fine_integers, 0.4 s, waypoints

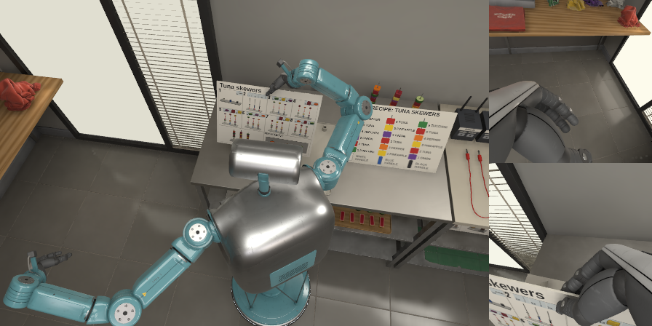R 447 -227 445, 20 71 -67, 69 -59 -42, 0, tips 14 38 124, 21 49 125, 4 51 125. L 218 684 340, 37 -64 -67, -52 -74 42, 36, tips 15 -21 125, 21 -72 126, 4 -72 125. Base. Camera -377 216 1433, 49 -18 -85, -44 -90 -6
44702,-22708,44534,-22487,-8057,-6179,0,1438,3843,12385,2119,4916,12525,366,5128,12485,21807,68371,34014,23694,-5340,7273,3599,1493,-2141,12451,2125,-7242,12568,389,-7239,12502,0,0,0

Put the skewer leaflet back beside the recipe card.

32667,-31825,43838,-22396,-8263,-6065,0,2119,7538,10381,1802,2505,11218,486,4020,11902,21790,68375,33992,23704,-5338,7268,3598,1489,-2152,12452,2122,-7256,12569,461,-7286,12542,-1,-4,-1
